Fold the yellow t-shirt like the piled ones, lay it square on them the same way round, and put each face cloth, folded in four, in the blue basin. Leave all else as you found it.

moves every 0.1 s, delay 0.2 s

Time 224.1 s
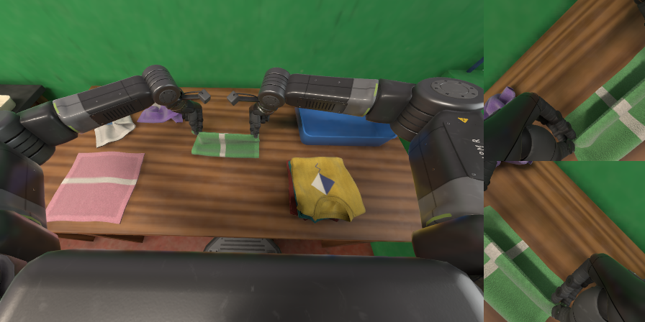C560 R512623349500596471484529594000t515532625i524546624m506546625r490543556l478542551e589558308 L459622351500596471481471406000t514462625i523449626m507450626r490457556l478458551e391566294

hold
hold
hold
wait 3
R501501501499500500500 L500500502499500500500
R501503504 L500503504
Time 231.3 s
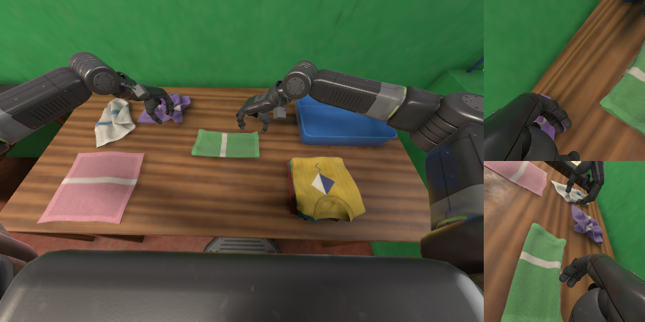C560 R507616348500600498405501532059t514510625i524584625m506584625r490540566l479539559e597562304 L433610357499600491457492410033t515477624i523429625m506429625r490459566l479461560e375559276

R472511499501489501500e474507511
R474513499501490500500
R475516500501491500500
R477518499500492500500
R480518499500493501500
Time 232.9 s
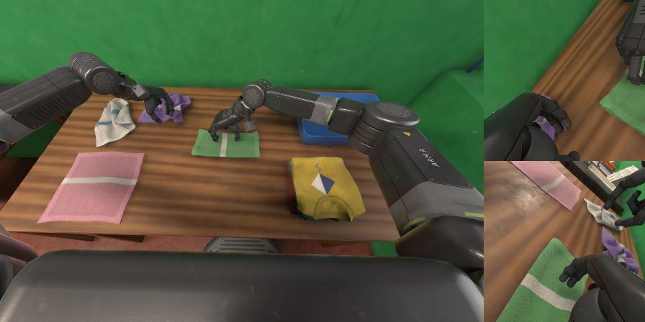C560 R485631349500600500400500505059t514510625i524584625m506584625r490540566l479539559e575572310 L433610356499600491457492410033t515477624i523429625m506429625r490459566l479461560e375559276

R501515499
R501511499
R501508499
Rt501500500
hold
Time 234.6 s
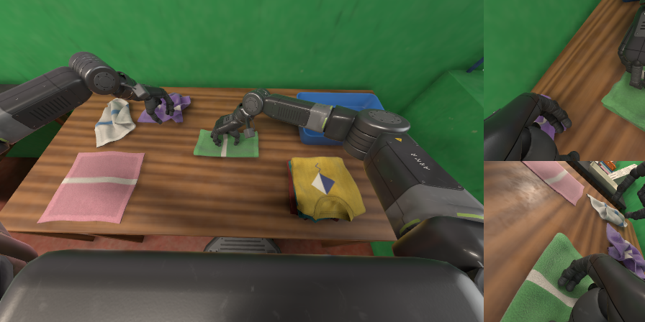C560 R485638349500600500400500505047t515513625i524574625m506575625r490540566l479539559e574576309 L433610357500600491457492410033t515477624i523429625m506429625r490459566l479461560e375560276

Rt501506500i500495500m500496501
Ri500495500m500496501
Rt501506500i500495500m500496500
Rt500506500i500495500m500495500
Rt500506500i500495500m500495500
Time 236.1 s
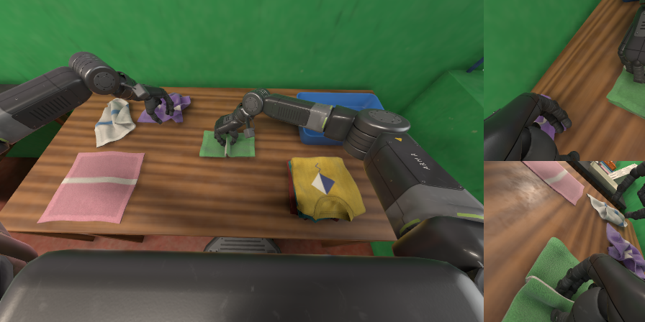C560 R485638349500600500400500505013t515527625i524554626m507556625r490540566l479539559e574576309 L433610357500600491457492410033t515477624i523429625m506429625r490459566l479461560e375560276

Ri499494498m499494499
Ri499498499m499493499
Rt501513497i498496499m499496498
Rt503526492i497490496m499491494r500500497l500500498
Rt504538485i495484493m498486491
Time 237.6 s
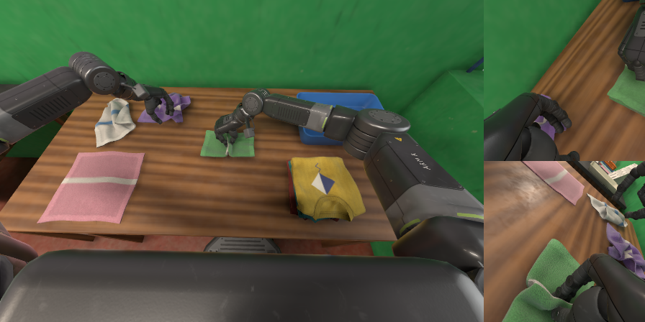C560 R485638349500600500400500505004t515530625i525547625m507550626r490541558l479541552e574576309 L433610357500600491457492410033t515477624i523429625m506429625r490459566l479461560e375560276

R501482498m497481489l500501499e503488503
R501476499e503486503
R501472499r500502499e503486503
R501470499e503486503
R501469499e503485503
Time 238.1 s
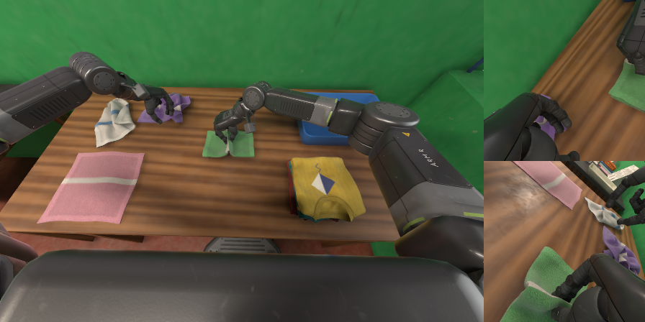C560 R486630349500600500400500505004t514530625i525548625m506550626r490542556l478542551e576571310 L433610356500600491457492410033t515477624i523429625m506429625r490459566l479461560e375559276

R500470499e502485503
R500470499e501485503
R501470499e501485503
R501469499e501485502
R501471499e500486502
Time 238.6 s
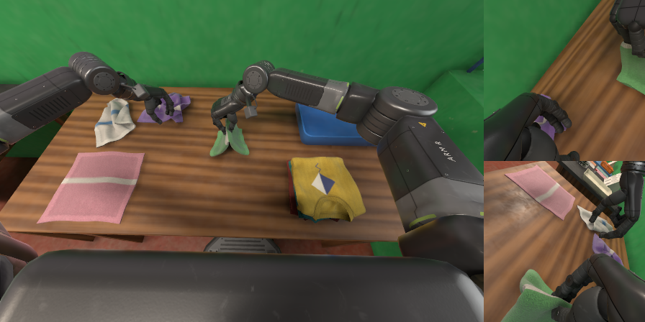C560 R485615348500600500400500505004t514530625i525548625m506550626r490543556l478542551e577563311 L433610356500600491457492410033t515477624i523429625m506429625r490459566l479461560e375559276

R501473499e499487502
R501477499e500489501
R501483499e500492501
R501489499e499495501
Re500498500
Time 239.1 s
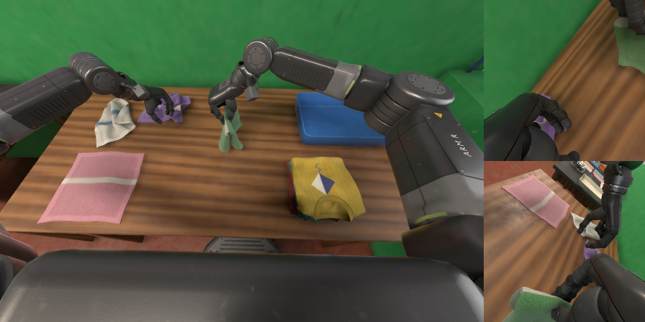C560 R486604348500600500400500505004t514530625i525548625m506550626r490543556l478542551e578558312 L433610356500600491457492410033t515477624i523429625m506429625r490459566l479461560e375560276

hold
hold
hold
hold
hold
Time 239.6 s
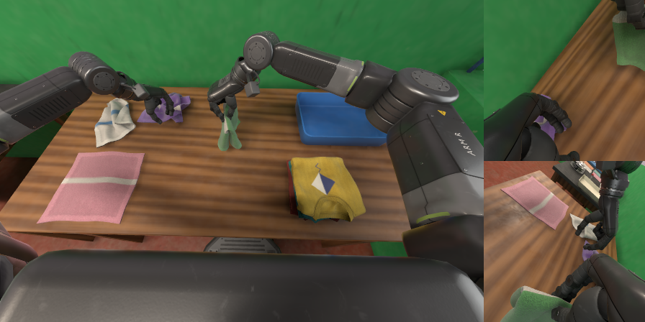C560 R486602348500600500400500505004t514530625i525548625m506550626r490543556l478542551e578557312 L433610356500600491457492410033t515477624i523429625m506429625r490459566l479461560e375559276

hold
hold
hold
hold
hold
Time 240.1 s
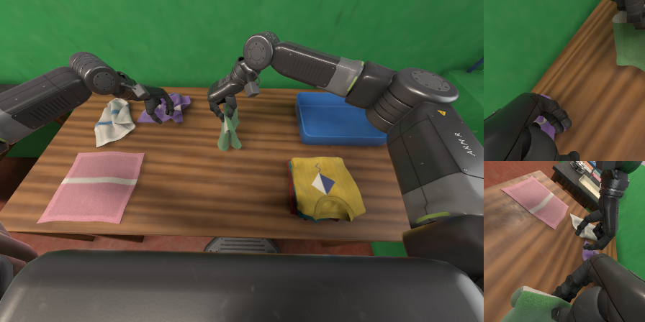C560 R486602348500600500400500505004t514530625i525548625m506550626r490543556l478542551e578557312 L433610356500600491457492410033t515477624i523429625m506429625r490459566l479461560e375559276

hold
hold
hold
hold
hold
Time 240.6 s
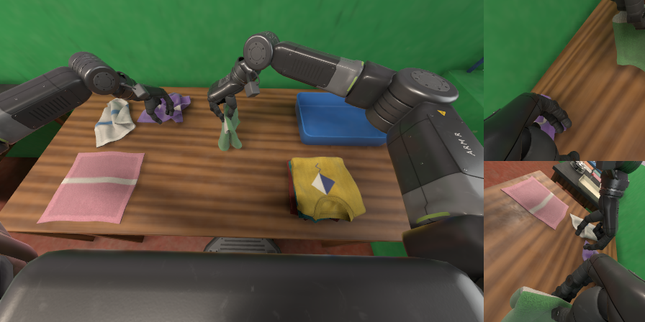C560 R486602348500600500400500505004t514530625i525548625m506550626r490543556l478542551e578557312 L433610356500600491457492410033t515477624i523429625m506429625r490459566l479461560e375559276

R502498499
R506495499500503501500
R511491499500506501500
R518486500500509500500
R524483500500512500500
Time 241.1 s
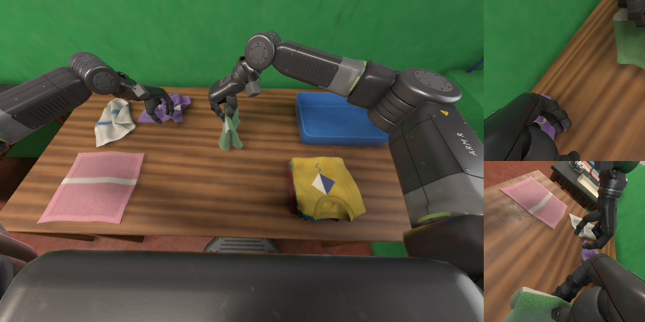C560 R487601348499600500400499509004t514530625i525548625m506550626r490543556l478542551e580556312 L433610356500600491457492410033t515477624i523429625m506429625r490459566l479461560e375559276

R529481501500515500500
R532481501500516500500
R534483502500517500500e529484487
R535487502500517500500
R537491503500518500500
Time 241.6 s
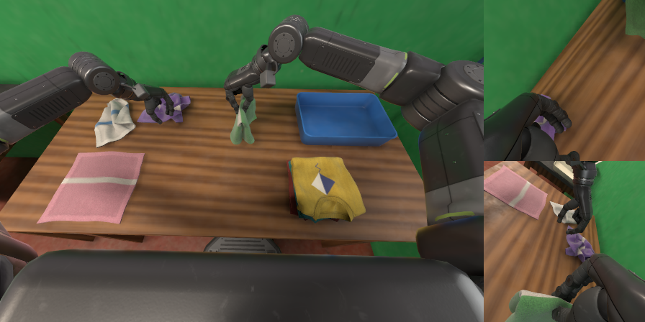C560 R501593350500600500406500533004t513530625i525547625m506550626r490543556l478542551e593550307 L433610356500600491457492410033t515477624i523429625m506429625r490459566l479461560e375559276

R537494502499517500500
R538497503499517500500
R539497504500517499500
R540497505500518499500
R540497505500517500500e522494481
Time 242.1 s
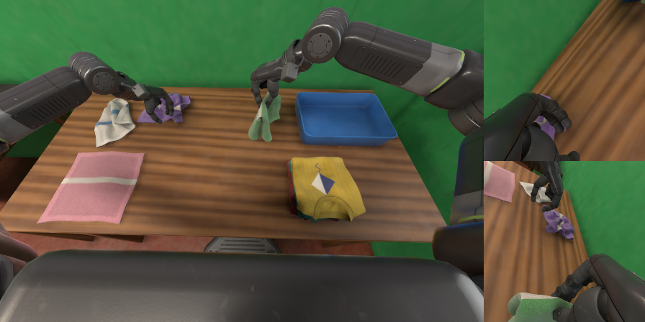C560 R519590352500600500420500559003t512530625i525547625m506551626r490543556l478542551e607547298 L432610356500600491457492410033t515477624i523429625m506429625r490459566l479461560e375559276

R541498505500517500500i493484492
R541498505500517500500
R541498505500518500500
R542498505500518500500
R542498505500517499500
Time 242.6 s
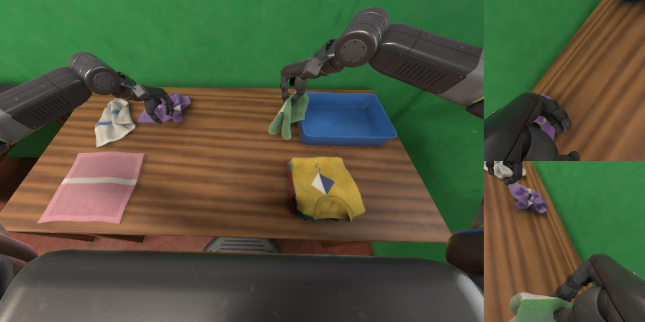C560 R537590354500600500438500579003t511531625i524547625m506551626r490543556l478542551e615546291 L432610357499600491457492410033t515477624i523429625m506429625r490459566l479461560e375559276

R541498504500517499500
R541498504500517499500
R541498504500517500500e512498483
R542500503500517500500t509541482e512498482
R544502502501518500500e512500481
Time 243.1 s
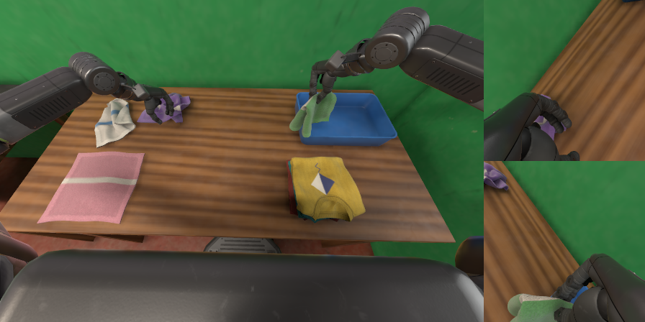C560 R559589358500600500467500594003t510531625i523547624m506551626r490543556l478542551e624546280 L432610357499600491457492410033t515477624i523429625m506429625r490459566l479461560e375560276

R546508502500518499500e511502482
R545513501500517499500
R534519501500514500500
R520524500500511500500i494484492
R507530500500507500500
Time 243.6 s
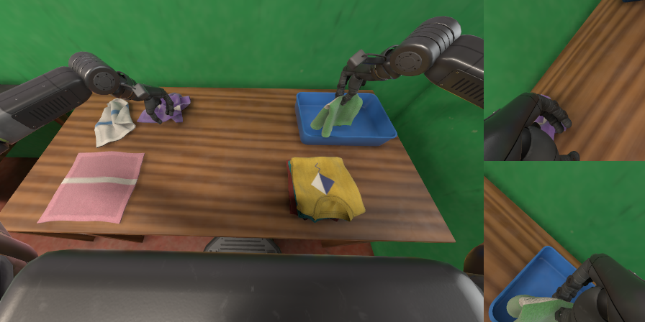C560 R580594359500600500495500600003t509531625i523546624m506551627r490543556l478542551e629547271 L432610357499600491457492410033t515477624i523429625m506429625r490459566l479461560e375559276

R502534499
R499532499
R499525499
R499513499
R500504498
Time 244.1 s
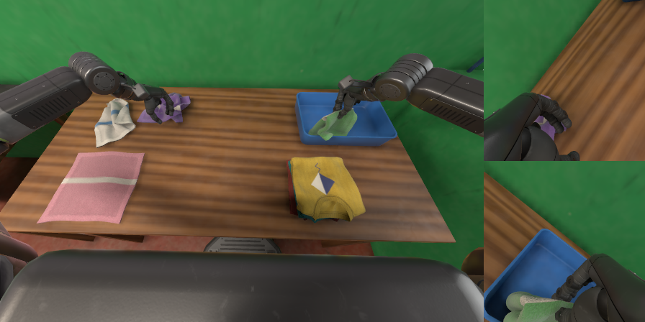C560 R582609359500600500502500600002t508531625i524545624m506551627r490543556l478542551e629553271 L432610357499600491457492410033t515477624i523429625m506429625r490459566l479461560e375559276

hold
hold
R500499499
hold
hold
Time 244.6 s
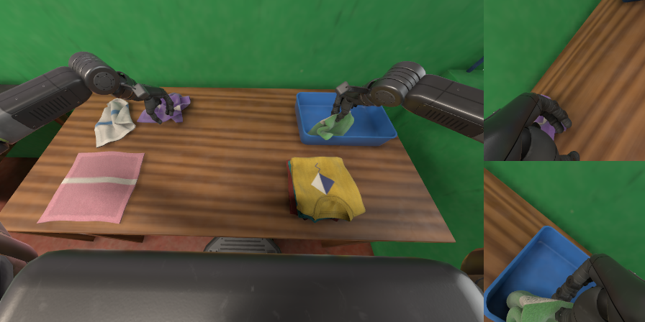C560 R582611359500600500501500600002t508531625i524545624m506551627r490543556l478542551e629553271 L432610357499600491457492410033t515477624i523429625m506429625r490459566l479461560e375559276

hold
hold
hold
hold
hold
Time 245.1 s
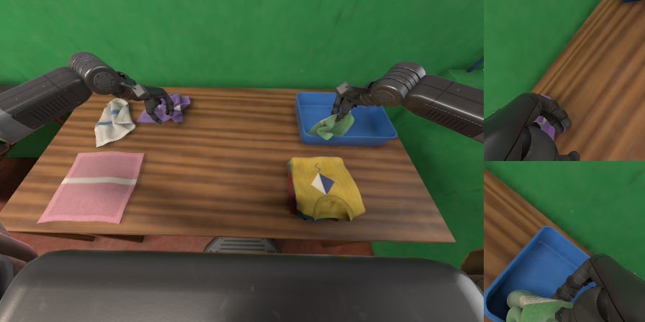C560 R582611359500600500501500600002t508531625i524545624m506551627r490543556l478542551e629553271 L432610357499600491457492410033t515477624i523429625m506429625r490459566l479461560e375560276

hold
hold
R500494501
R500489503
R500484507
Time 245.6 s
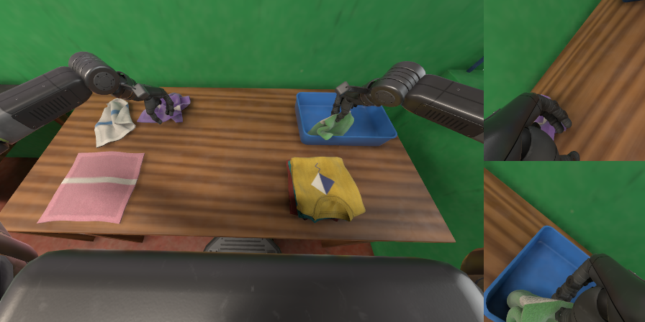C560 R582610359500600500501500600002t508531625i524545624m506551627r490543556l478542551e629553272 L432610357499600491457492410033t515477624i523429625m506429625r490459566l479461560e375560276

R500481510
R500480514
R500480517e493491512
R500483522e491491515
R501485524
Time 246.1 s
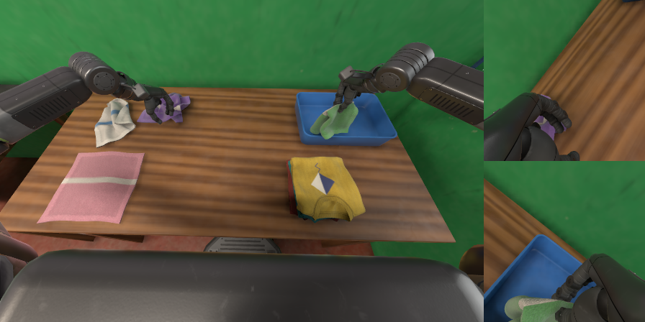C560 R582602365500600500501500600002t508531625i524545624m506551627r490543556l478542551e627550276 L432610357499600491457492410033t515477624i523429625m506429625r490459566l479461560e375560276

R500494518
R500500509
R500511500
R500519495
R501522492
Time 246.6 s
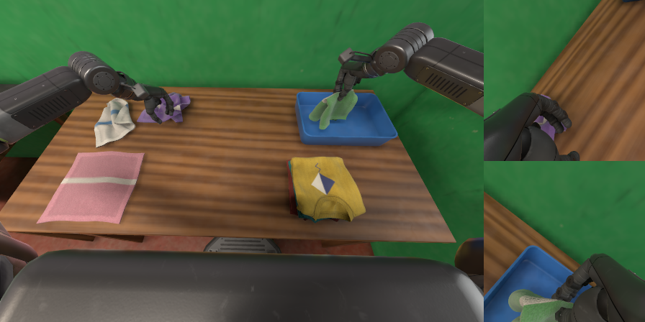C560 R582600373500600500501500600002t508531625i524545624m506551627r490543556l478542551e624549280 L432610356499600491457492410033t515477624i523429625m506429625r490459566l479461560e375559276

R500518493501500500500
R500510495
hold
hold
hold
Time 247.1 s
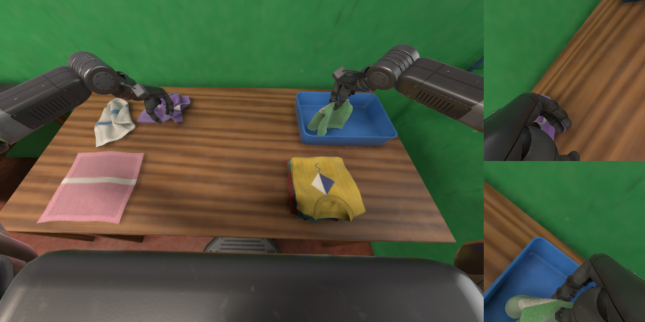C560 R582608370500600500501500600002t508531625i524545624m506551627r490543556l478542551e625552279 L432610356499600491457492410033t515477624i523429625m506429625r490459566l479461560e375559276

hold
hold
hold
R500499499
hold
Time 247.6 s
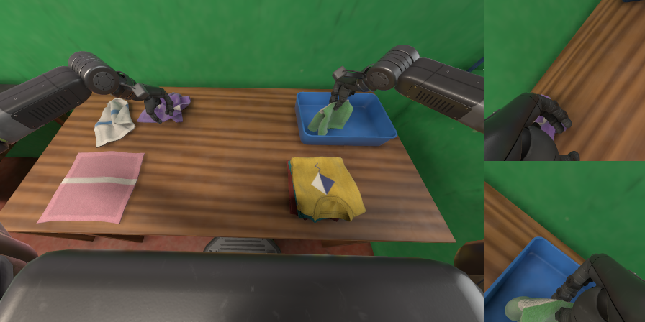C560 R582608370500600500501500600002t508531625i524545624m506551627r490543556l478542551e625552279 L432610356499600491457492410033t515477624i523429625m506429625r490459566l479461560e375559276

hold
hold
hold
hold
hold
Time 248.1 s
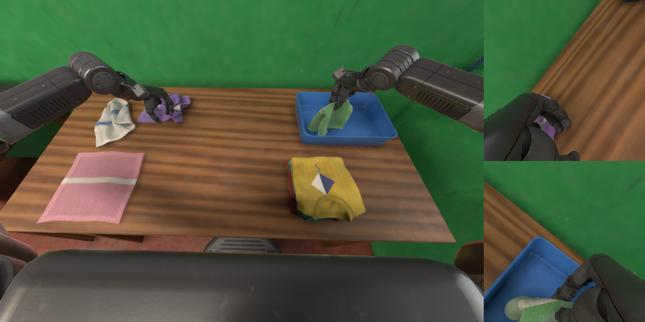C560 R582608370500600500501500600002t508531625i524545624m506551627r490543556l478542551e625552279 L432610356499600491457492410033t515477624i523429625m506429625r490459566l479461560e375559276

hold
R500499495
R499499490
R499501485
R498503483
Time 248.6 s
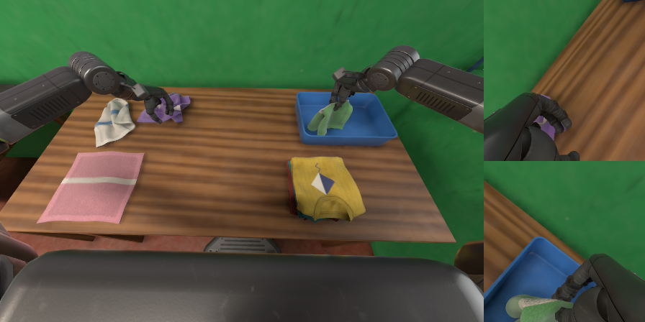C560 R582608369500600500502500600002t508531625i524545624m506551627r490543556l478542551e625552278 L432610356499600491457492410033t515477624i523429625m506429625r490459566l479461560e375559276

R499508484
R499512487499500500500
R500514497496500500500
R500514508492500500500
R500513517490500500500e484498525
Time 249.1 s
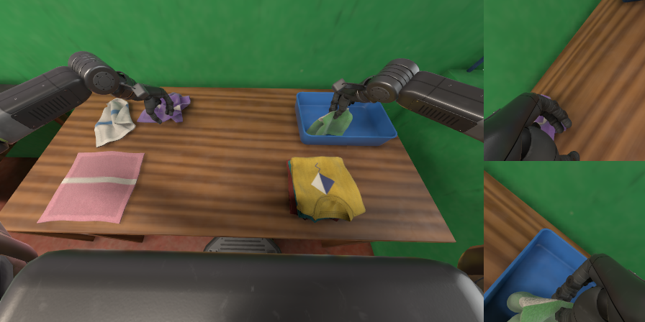C560 R582613363500600499502501600002t508531625i524545624m506551627r490543556l478542551e627554275 L432610357499600491457492410033t515477624i523429625m506429625r490459566l479461560e375559276

R500513522489500500500
R500511522490500500500
R500512520491500500500
R501512518492500500500
R501513518492500500500
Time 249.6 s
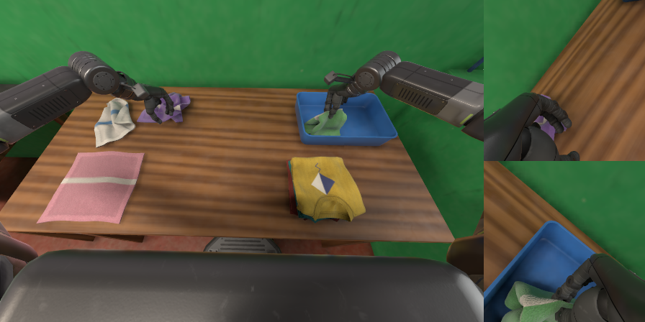C560 R582620372500598481501519598002t508531625i523545624m506551626r490543556l478542551e618554288 L432610356499600491457492410033t515477624i523429625m506429625r490459566l479461560e375559276

R501514518491500500500
R500514518490500500500
R500514516489500500500
R500513514490500500500
R501511510492500500500
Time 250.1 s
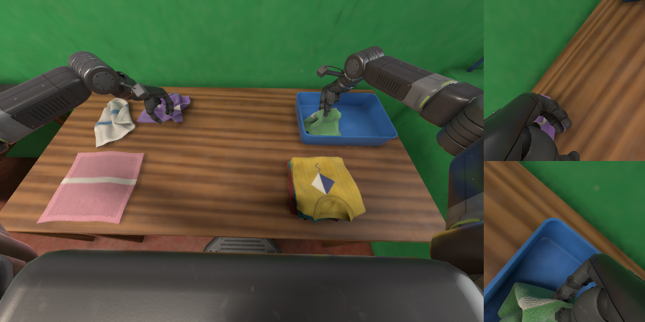C560 R582627381499594465501535594002t509531625i523545624m506551626r490543556l478542551e603559300 L432610356499600491457492410033t515477624i523429625m506429625r490459566l479461560e375559276

R501508506494500500500
hold
hold
R501499499
hold
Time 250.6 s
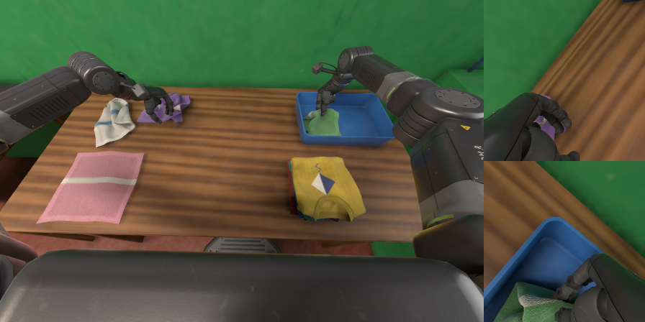C560 R582630383499590457501543590002t509530625i523545624m506550626r490543556l478542551e592562306 L432610356499600491457492410033t515477624i523429625m506429625r490459566l479461560e375559276

hold
R501501501499500500500
R501502503498500500500
R500503504498500500500
R500503504498500500500
R500503504
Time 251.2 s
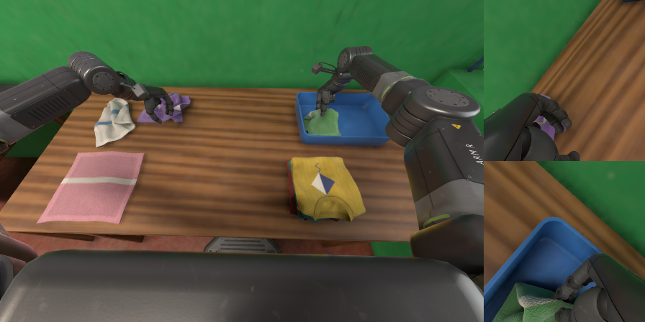C560 R582631385499589455501545589002t509530625i523545624m506550626r490543556l478542551e587563308 L432610356499600491457492410033t515477624i523429625m506429625r490459566l479461560e375559276

R500502502499500500500e460504512
R500501500499500500500e467502508
hold
hold
hold
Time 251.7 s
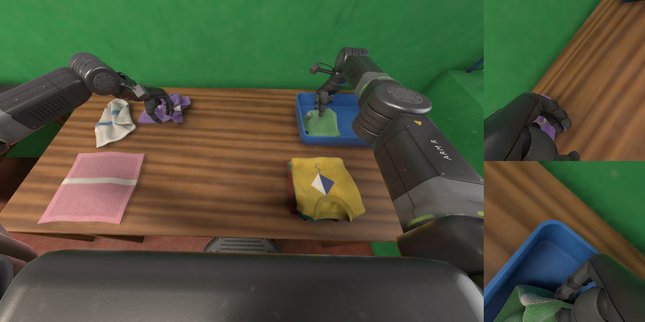C560 R582633386499588453501547588002t509530625i523545624m506550626r490543556l478542551e573564312 L433611356499600491457492410033t515477624i523429625m506429625r490459566l479461560e375559276

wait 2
Rt510541483i494487493
Rt509530489i498496498m499490493r500499502l500499501
Rt507508497i501512501m500508498r500497504l501499503
Rt506491500i500524502m500520500r500497510l501497506
Rt506488500i500523501m499521500l501498507
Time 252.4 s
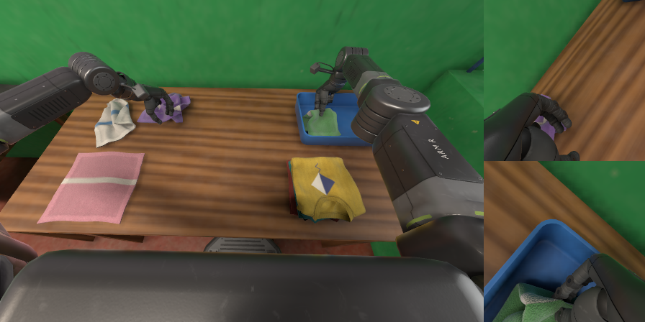C560 R582633387499588453501547588003t509531625i524547625m507552626r490543557l478541551e573564312 L432610356499600491457492410033t515477624i523429625m506429625r490459566l479461560e375559276

Rt505485500i499520499m499517499
Rt501493499i499508499m500507499
Rt500499500m500501500l500500501
Ri500499500m500498500l500500501
Rm500498500
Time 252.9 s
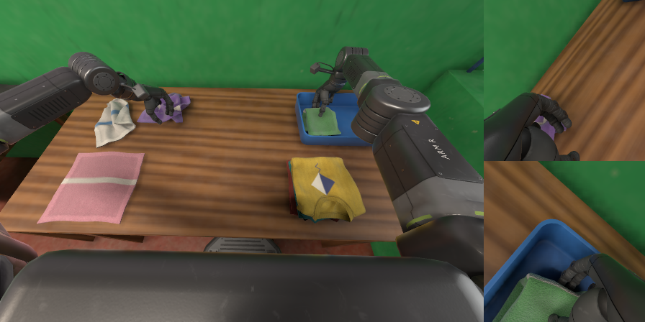C560 R582633386499588453501547588040t516519624i524574625m506575625r490540566l479539559e573564312 L432610356499600491457492410033t515477624i523429625m506429625r490459566l479461560e375559276

Rm500499500
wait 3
R501493500502500500500
R501486500504500500500
R502477499507500500500
R501472498508500500500
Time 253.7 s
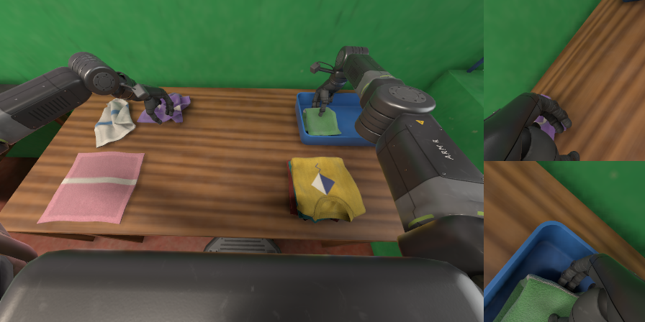C560 R582631387499589455501545589038t515521625i524573625m506573625r490540566l479539560e581563310 L433610356500600491457492410033t515477624i523429625m506429625r490459566l479461560e375559276

R499468497510500500500e540480484
R496467494511500500500
R493469486511500500500
R487470479510500500500
R481472473510500500500
